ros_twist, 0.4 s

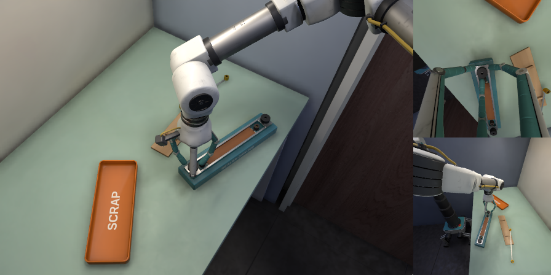R 496 -215 59, 0 0 -100, 51 -86 0, 37, tips 0 -25 199, 22 12 200, -22 12 200. Base. Camera 250 208 881, 26 -51 -82, -86 -51 5

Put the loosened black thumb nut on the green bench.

twist: {linear: {x: 0.000, y: 0.000, z: -0.001}, angular: {x: 0.00, y: 0.02, z: -2.17}}
gripper: {position: 0.037}
thumb: {thumb_x: 0.000, thumb_y: 0.000, thumb_z: 0.000}
index: {index_x: 0.000, index_y: 0.000, index_z: 0.000}
middle: {middle_x: 0.000, middle_y: 0.000, middle_z: 0.000}
cmd_vel: {linear: {x: 0.000, y: 0.000}, angular: {z: 0.000}}
